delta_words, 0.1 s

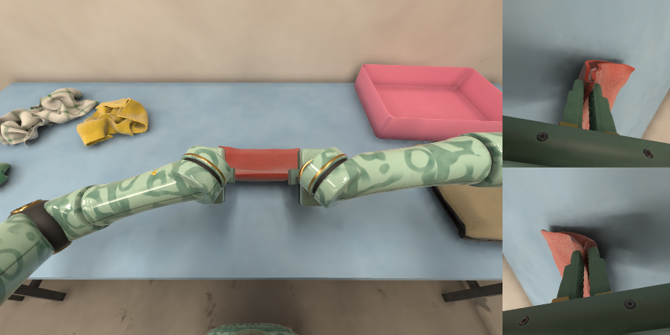R 124 424 304, 2 80 59, 0 59 -80, 8. L -81 427 310, -2 81 59, 1 -59 81, 9. Base. Head 0 52. Camera 485, 0 79 62, 100 0 0

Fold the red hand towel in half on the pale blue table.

R down 13 near 25 tipnear 1 close 3 L down 13 near 25 tipnear 2 close 4 B500500500 E499500
